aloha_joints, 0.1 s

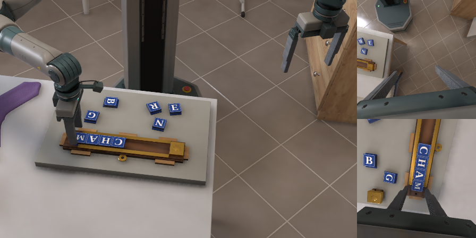R joints 64 59 -65 99 77 -94 148, 591 -411 69, 0 0 -100, 94 -35 0, 57. L joints 108 34 -95 76 -77 98 -138, 700 256 319, 0 0 -100, 0 100 0, 128. Torso joints 676. Base. Camera 1513 -417 1133, -63 23 -74, 28 96 6
[1.883, 0.598, -1.659, 1.321, -1.345, 1.719, -2.411, 1.00, 1.111, 1.023, -1.136, 1.734, 1.346, -1.635, 2.584, 0.44, 0.676, 0.000, 0.000, 0.000]

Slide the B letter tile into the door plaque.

[1.885, 0.597, -1.658, 1.319, -1.343, 1.721, -2.413, 1.00, 1.137, 1.037, -1.157, 1.808, 1.370, -1.648, 2.466, 0.44, 0.675, 0.000, 0.000, 0.000]
